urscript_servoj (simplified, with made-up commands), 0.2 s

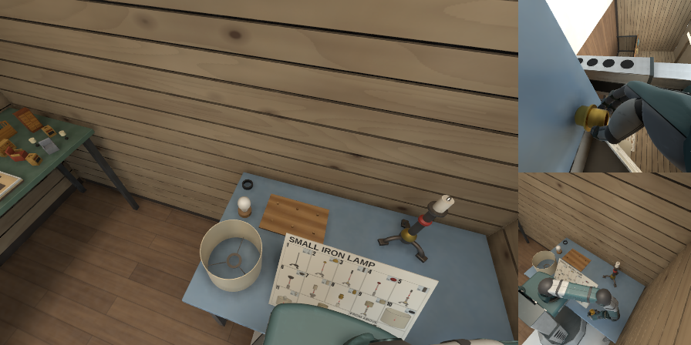R joints 68 75 89 72 120, 189 -263 795, 30 66 -69, -91 41 0, 31, tips 15 24 124, 24 70 125, 6 70 125. Torso joints 742. Base. Camera 12 197 1693, 60 20 -78, 32 -95 0
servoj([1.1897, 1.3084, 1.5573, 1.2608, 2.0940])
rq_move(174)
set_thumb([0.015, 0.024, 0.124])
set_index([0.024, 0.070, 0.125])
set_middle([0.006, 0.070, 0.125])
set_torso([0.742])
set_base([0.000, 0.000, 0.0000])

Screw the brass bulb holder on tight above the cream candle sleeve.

servoj([1.1938, 1.2291, 1.6355, 1.2239, 2.0329])
rq_move(213)
set_thumb([0.017, 0.046, 0.117])
set_index([0.022, 0.056, 0.122])
set_middle([0.006, 0.060, 0.121])
set_base([0.000, 0.000, 0.0001])
